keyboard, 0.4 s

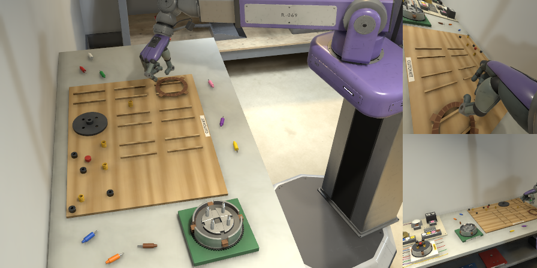R -123 896 1261, 16 98 -15, -65 -1 -76, 18, tips 17 22 105, 17 74 105, 7 36 87, -9 31 78, -18 32 70. Base. Camera 1847, 0 67 74, 100 0 0

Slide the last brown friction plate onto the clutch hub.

> a3 f43 w13 q1 x1
